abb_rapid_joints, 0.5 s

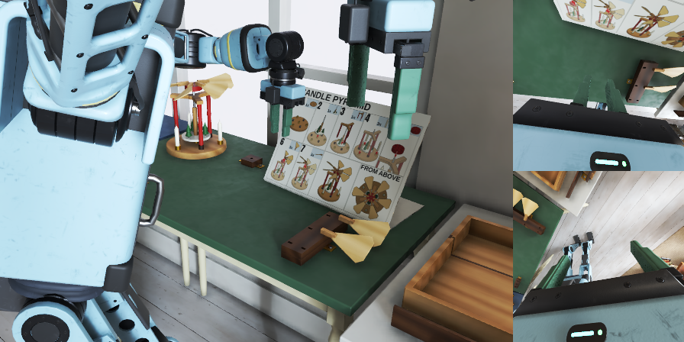R joints -1 126 36 118 -53 87 -137, 352 -320 456, 0 0 -100, 0 -100 0, 110. L joints 68 63 -55 119 79 -100 84, 392 319 212, -3 -2 -100, 56 -83 0, 28. Torso joints 486. Base. Camera 129 -806 613, 16 90 -41, 98 -18 0
T_ROB_R: MoveAbsJ [-0.9,125.7,35.9,117.6,-52.6,87.1,-137.0], vmax, fine, tool0;
T_ROB_R: g_MoveTo 110.0;
T_ROB_L: MoveAbsJ [68.4,62.8,-54.8,118.6,79.2,-99.5,84.1], vmax, fine, tool0;
T_ROB_L: g_MoveTo 27.8;
Set_torso [486.3];
Set_base [0.0,0.0,0.0];

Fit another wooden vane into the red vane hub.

T_ROB_R: MoveAbsJ [-0.9,125.6,35.9,117.6,-52.6,87.1,-137.1], vmax, fine, tool0;
T_ROB_L: MoveAbsJ [71.1,40.6,-66.7,107.4,68.1,-98.9,50.5], vmax, fine, tool0;
Set_base [0.0,0.1,0.0];
